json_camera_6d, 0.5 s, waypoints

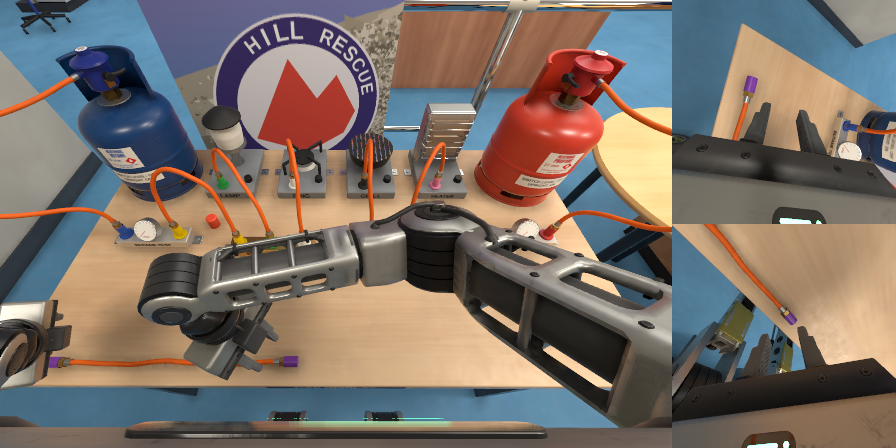R -119 203 447, 24 64 73, 41 -75 53, 38. L -490 186 476, -49 20 85, -5 -98 20, 37. Base. Head 0 54. Camera 1324, 0 -58 -81
{"right": {"position": [-0.119, 0.203, 0.447], "rotation": [-0.881, -0.166, 0.443, 0.406, -0.746, 0.527], "gripper": 0.038}, "left": {"position": [-0.490, 0.186, 0.476], "rotation": [-0.872, -0.058, -0.487, -0.047, -0.978, 0.202], "gripper": 0.037}, "base": [0.000, 0.000, 0.000], "head": [0.001, 0.949]}

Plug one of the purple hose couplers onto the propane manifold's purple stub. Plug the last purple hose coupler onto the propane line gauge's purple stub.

{"right": {"position": [-0.093, 0.225, 0.476], "rotation": [-0.935, 0.198, 0.294, 0.011, -0.813, 0.582], "gripper": 0.038}, "left": {"position": [-0.517, 0.227, 0.470], "rotation": [-0.781, -0.356, -0.513, -0.003, -0.819, 0.574], "gripper": 0.037}, "base": [0.000, 0.000, 0.000], "head": [0.000, 0.948]}
